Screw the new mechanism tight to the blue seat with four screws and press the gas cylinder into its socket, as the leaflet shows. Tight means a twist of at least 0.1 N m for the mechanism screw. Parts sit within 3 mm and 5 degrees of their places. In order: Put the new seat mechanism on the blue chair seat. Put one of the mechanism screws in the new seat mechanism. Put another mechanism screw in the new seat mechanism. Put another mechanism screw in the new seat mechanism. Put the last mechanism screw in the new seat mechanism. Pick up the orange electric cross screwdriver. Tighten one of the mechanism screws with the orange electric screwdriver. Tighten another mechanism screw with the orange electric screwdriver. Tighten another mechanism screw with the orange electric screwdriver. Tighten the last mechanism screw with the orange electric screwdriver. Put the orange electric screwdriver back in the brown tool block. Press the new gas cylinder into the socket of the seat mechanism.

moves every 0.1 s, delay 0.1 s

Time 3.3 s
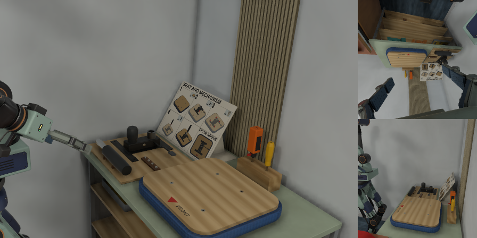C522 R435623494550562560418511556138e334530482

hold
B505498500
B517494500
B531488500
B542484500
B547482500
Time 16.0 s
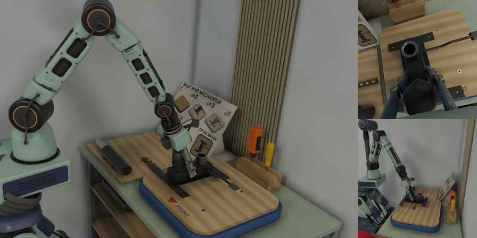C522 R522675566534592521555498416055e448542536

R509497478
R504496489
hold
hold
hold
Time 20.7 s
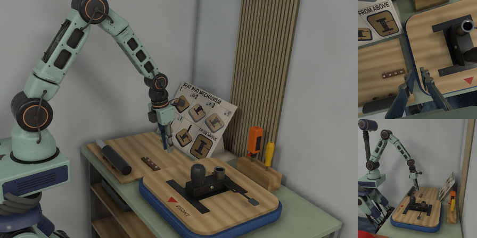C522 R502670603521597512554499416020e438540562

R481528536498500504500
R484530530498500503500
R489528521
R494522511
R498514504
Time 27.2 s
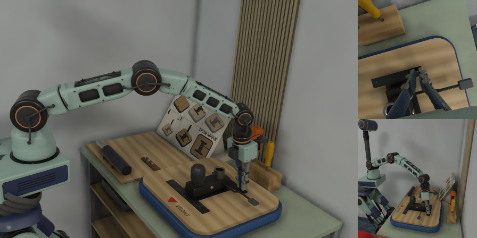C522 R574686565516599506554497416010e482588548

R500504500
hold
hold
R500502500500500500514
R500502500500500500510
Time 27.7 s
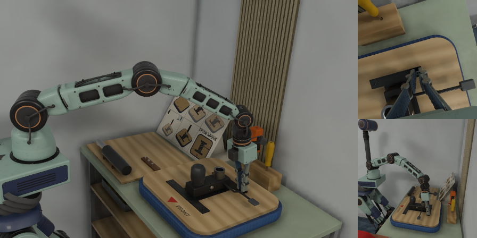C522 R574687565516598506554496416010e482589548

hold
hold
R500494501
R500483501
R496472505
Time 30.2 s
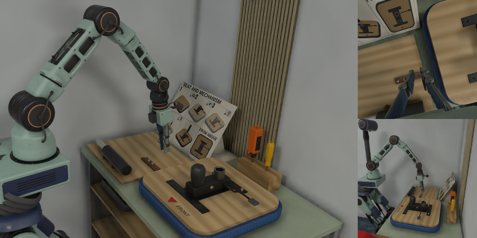C522 R498682625516598509554499416020e441551580

R483518505
R494514502
hold
hold
hold
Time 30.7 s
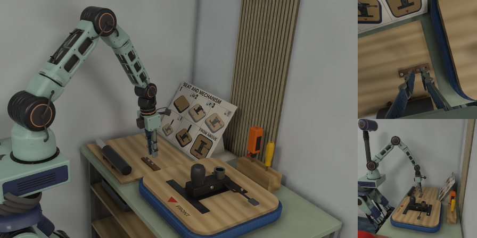C522 R488689628515598509554499416020e439553585

hold
R500508500
R500516500
R500517499
R500514499
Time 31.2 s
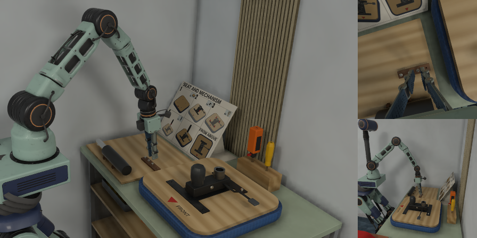C522 R488693628515598509554499416020e440555586

R500511500
R500509500
R500508500
R500507500
R500504500
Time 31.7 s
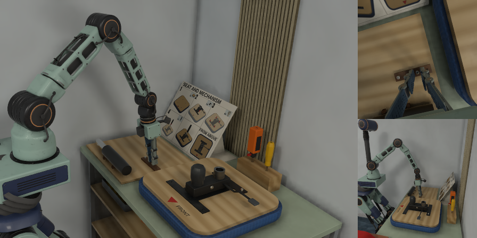C522 R489699628515598509554499416020e442559589

hold
R500500500501500500480
hold
hold
hold
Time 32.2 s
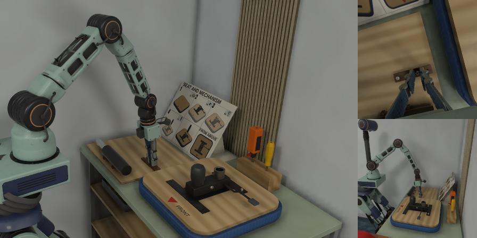C522 R489700628515598510554500416012e443559589

hold
hold
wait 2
R500489500
R502478499
R511472495
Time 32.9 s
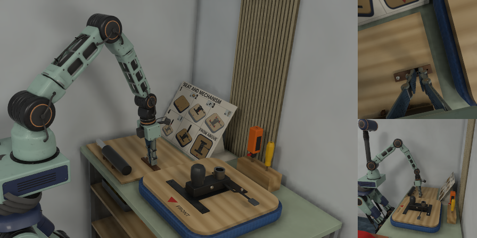C522 R489698628515598510554500416010e443558588

R522473489
R534478483
R542484480
R546489478
R547491476
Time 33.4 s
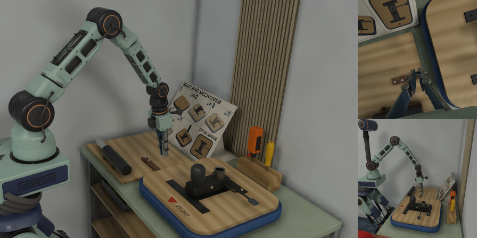C522 R502685621515598509554500416010e446553578

R547492477
R548492477500500499500
R547493477
R546493477
R547492477
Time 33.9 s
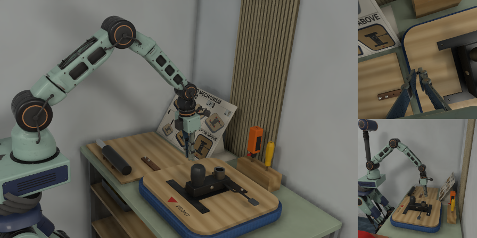C522 R529680608515598509554499416010e459559569

R546493477
R542499479499500499500
R534505483
R522511489
R509513496
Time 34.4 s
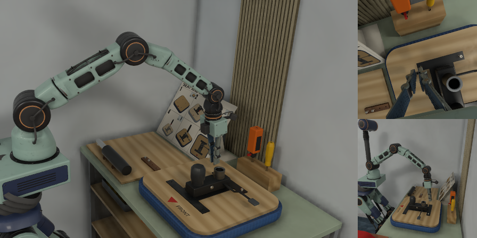C522 R552679597515599507554498416010e470570563

R502509499
hold
R500500500
hold
R500501500
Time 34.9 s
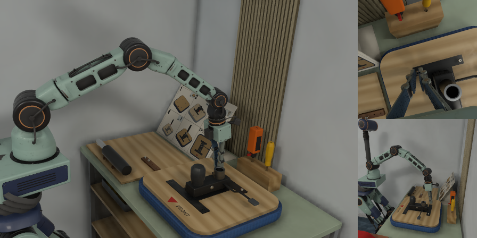C522 R554682595516598507554497416010e472573563

R500505500
R500509500
R500508500
R500506500
R500505500
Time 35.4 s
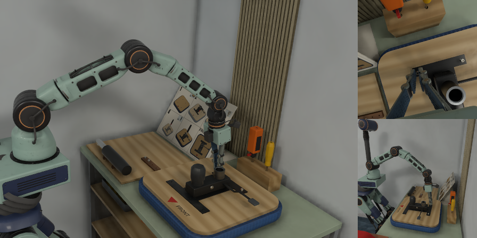C522 R554685596516598507554498416010e472575563

R500505500
R500504500
R500504500
R500503500
R500501500501500500500
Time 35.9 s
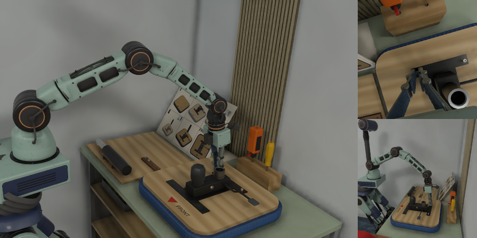C522 R554688595516598507554497416010e473576563

hold
hold
R500501500500500500514
R500501500500500500510
hold
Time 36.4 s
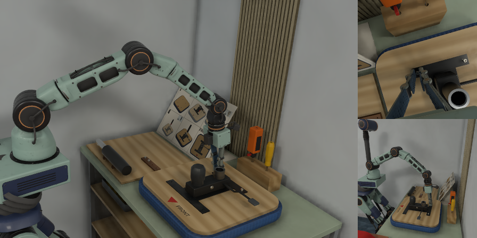C522 R554688595516598508554498416018e473576563

hold
R500495501
R499487501
R493482504
R484484509
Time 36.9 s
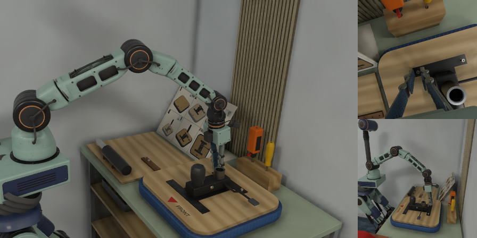C522 R554684596516598508554498416020e472575563

R473489516
R463494521
R458498524
R458501524
R457502524
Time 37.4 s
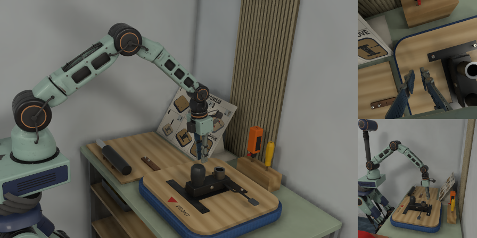C522 R536680606517598508554498416020e463563567

R457501524
R457501525500500501500
R458501524
R457502524e481490511
R457501524
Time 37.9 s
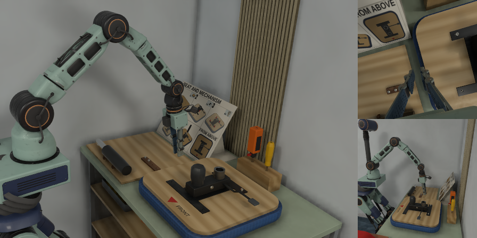C522 R512681619516598509554499416020e451555575

R457502524
R457502525
R461506522
R466511519
R475515514
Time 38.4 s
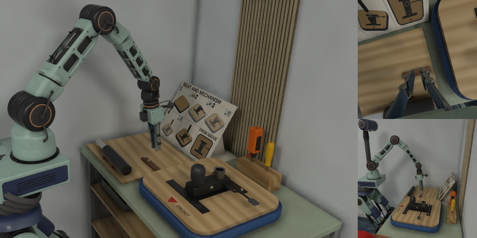C522 R489684632516598509554499416020e439551583

R487515507
R496512502
R500506500
hold
hold
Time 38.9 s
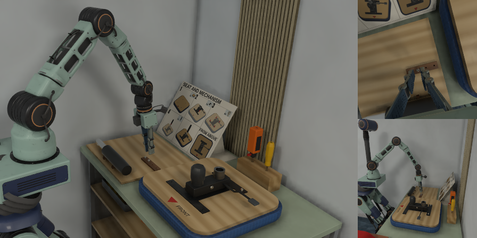C522 R484689635515598509554499416020e437554588

R500508500
R500515500
R500517500
R500513500
R499510500
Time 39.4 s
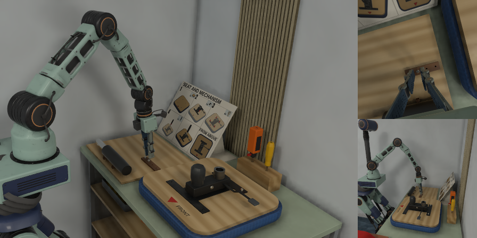C522 R484695635515598509554500416020e439557590

R500509500
R500508500
R500507500
R500504500
hold
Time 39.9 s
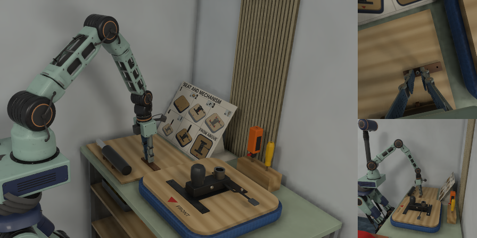C522 R484700635515598509554500416020e440560592

R500500500
R500500500500500500480
hold
hold
hold
hold
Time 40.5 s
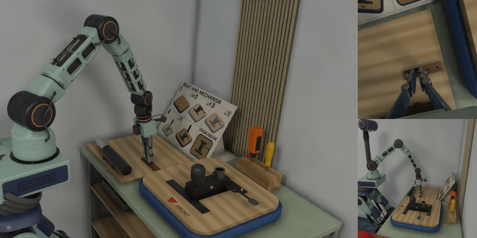C522 R484700635515598509554500416010e440560592

hold
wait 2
R500490500
R501479498
R502473488
R504473476
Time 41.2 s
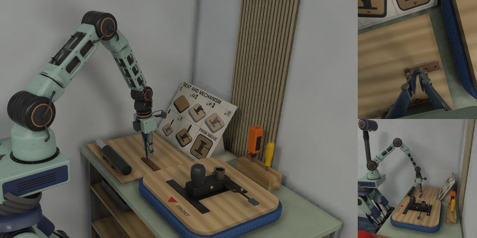C522 R484694634515598510554500416010e439557590

R506477463
R507484454
R508490450
R509492448
R510493448
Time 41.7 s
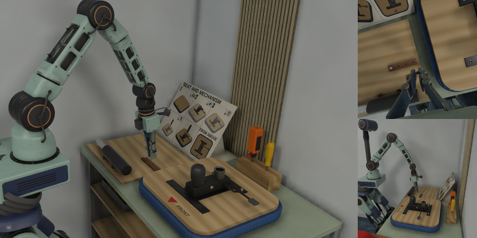C522 R488684611515598509554500416010e439546574

R511493449
R514493450
R517493450
R520493451
R522493453
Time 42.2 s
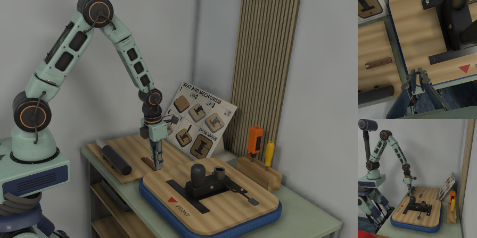C522 R496680583516598509554499416010e442540556

R525493455
R528493456
R530493457
R533493459
R535493461
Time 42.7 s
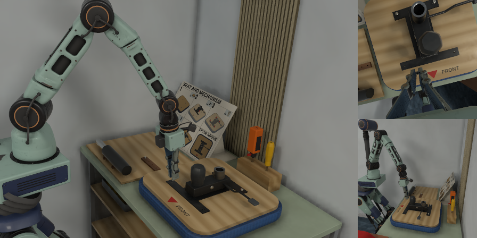C522 R511676558515599508554498416010e447541540

R536494461
R536497462
R535501463
R530509469
R523517476
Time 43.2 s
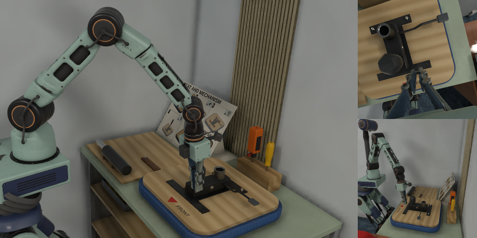C522 R530675537515599507554498416010e455547529

R514520486
R506518494
R501510499
hold
hold
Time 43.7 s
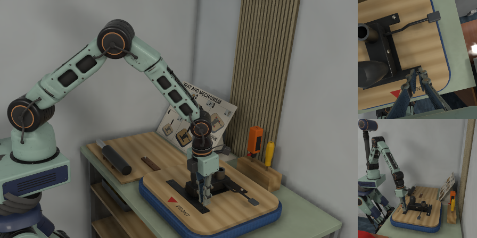C522 R536683532515599507554498416010e462555525

R500500501
hold
hold
R500505500
R500509500
R500509500
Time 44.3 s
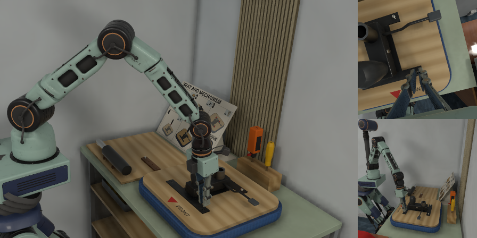C522 R535684532515599507554498416010e463555525

R500506500
R500504500
R500504500
R500505500
R500505500
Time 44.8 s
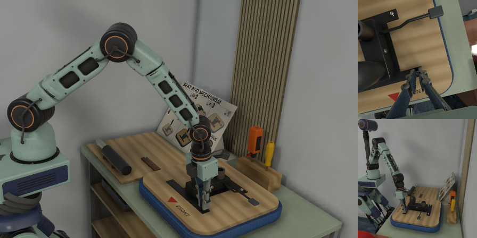C522 R536687532515599507554498416010e464557525

hold
hold
R500502500501500500514
R500502500501500500510
hold
hold
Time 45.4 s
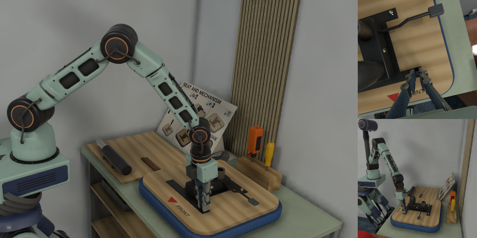C522 R535689532515599508554498416017e465558524

R500493500
R500483501
R496474505499500500500
R490469511
R482471520
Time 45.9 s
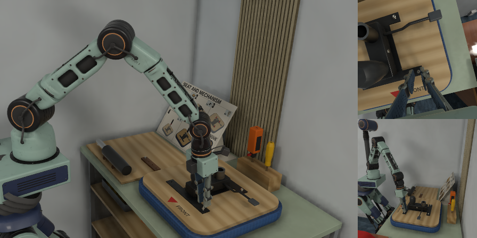C522 R535682533515599507554498416020e462554526

R474478528
R468487534
R467494536
R466500537
R466503538
